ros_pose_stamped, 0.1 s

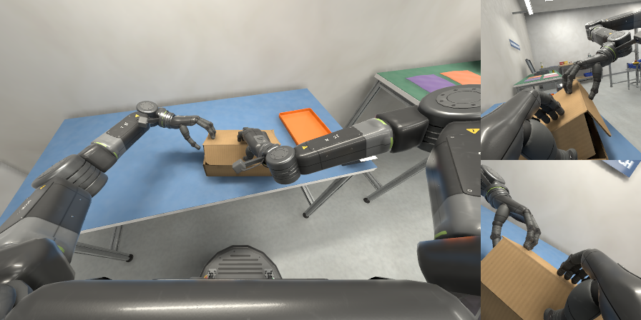R 457 -11 959, 38 28 -88, 87 22 44, 56, tips 16 11 125, 21 81 125, 4 83 125, -12 82 122, -27 84 110. L 504 136 946, -40 -58 -71, -29 82 -50, 56, tips 15 -11 124, 21 -83 125, 4 -82 125, -12 -83 121, -28 -85 110. Base. Head 0 52. Camera 81 1 1393, 60 0 -80, 0 -100 0
right_pose: {position: {x: 0.4573, y: -0.0107, z: 0.9587}, orientation: {x: 0.582, y: 0.777, z: 0.231, w: 0.069}}
right_gripper: {position: 0.0560}
right_thumb: {thumb_x: 0.0158, thumb_y: 0.0112, thumb_z: 0.1245}
right_index: {index_x: 0.0212, index_y: 0.0813, index_z: 0.1254}
right_middle: {middle_x: 0.0038, middle_y: 0.0831, middle_z: 0.1251}
right_ring: {ring_x: -0.0124, ring_y: 0.0822, ring_z: 0.1219}
right_little: {little_x: -0.0269, little_y: 0.0837, little_z: 0.1096}
left_pose: {position: {x: 0.5036, y: 0.1356, z: 0.9457}, orientation: {x: 0.081, y: -0.922, z: 0.292, w: 0.242}}
left_gripper: {position: 0.0563}
left_thumb: {thumb_x: 0.0148, thumb_y: -0.0112, thumb_z: 0.1243}
left_index: {index_x: 0.0210, index_y: -0.0826, index_z: 0.1253}
left_middle: {middle_x: 0.0044, middle_y: -0.0824, middle_z: 0.1255}
left_ring: {ring_x: -0.0123, ring_y: -0.0830, ring_z: 0.1212}
left_little: {little_x: -0.0276, little_y: -0.0849, little_z: 0.1095}
base: {forward: 0.0000, left: 0.0000, turn_left: 0.000}
head: {pan: -0.001, tilt: 0.901}

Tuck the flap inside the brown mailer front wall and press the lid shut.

right_pose: {position: {x: 0.4605, y: -0.0120, z: 0.9565}, orientation: {x: 0.580, y: 0.765, z: 0.264, w: 0.096}}
right_gripper: {position: 0.0162}
right_thumb: {thumb_x: 0.0170, thumb_y: 0.0395, thumb_z: 0.1194}
right_index: {index_x: 0.0203, index_y: 0.0693, index_z: 0.1239}
right_middle: {middle_x: 0.0038, middle_y: 0.0764, middle_z: 0.1241}
right_ring: {ring_x: -0.0124, ring_y: 0.0791, ring_z: 0.1219}
right_little: {little_x: -0.0279, little_y: 0.0806, little_z: 0.1096}
left_pose: {position: {x: 0.5040, y: 0.1357, z: 0.9458}, orientation: {x: 0.081, y: -0.922, z: 0.292, w: 0.242}}
left_gripper: {position: 0.0560}
left_thumb: {thumb_x: 0.0150, thumb_y: -0.0119, thumb_z: 0.1246}
left_index: {index_x: 0.0209, index_y: -0.0827, index_z: 0.1253}
left_ring: {ring_x: -0.0123, ring_y: -0.0832, ring_z: 0.1213}
base: {forward: 0.0000, left: 0.0002, turn_left: 0.000}
